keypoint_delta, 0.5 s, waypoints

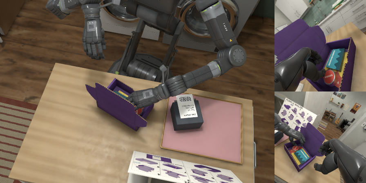R -96 909 682, 22 96 -19, -11 -17 -98, 40, tips 15 20 124, 21 74 125, 4 74 125, -12 75 122, -28 77 109. L 39 1087 531, -32 95 -6, 93 33 17, 25, tips 16 -28 123, 21 -68 125, 4 -69 125, -13 -70 122, -28 -72 109. Base. Camera 1988, 4 87 48, 100 -5 0

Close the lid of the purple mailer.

R525464439525495477480496481t500500500i500500500m500500500r500500500l500500500 L502543500500500502491495503t499504501i500500500m500501500r500500500l500500500 B500500500
